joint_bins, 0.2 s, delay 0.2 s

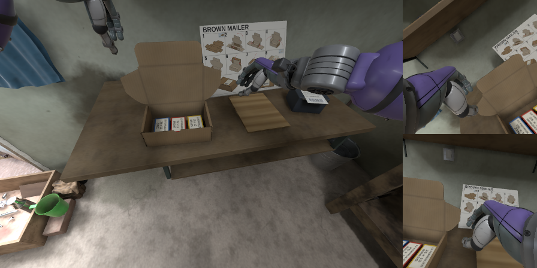R joints 133 75 -106 123 40 -40 95, 569 -219 1001, 37 43 -82, 93 -23 30, 29, tips 15 26 123, 21 69 125, 4 71 125, -12 73 122. L joints 115 33 -50 102 49 -94 45, 611 105 1135, 26 -3 -96, -96 12 -26, 36, tips 15 -21 124, 21 -72 125, 4 -72 125, -12 -73 121. Torso joints 370. Base. Camera 181 -16 1248, 66 -13 -74, -19 -98 0

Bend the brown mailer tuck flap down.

134 119 121 112 138 142 148 96 128 128 128 128 128 128 128 128 128 128 128 128 134 112 122 113 119 129 132 94 128 128 128 128 128 128 128 128 128 128 128 128 128 128 128 128
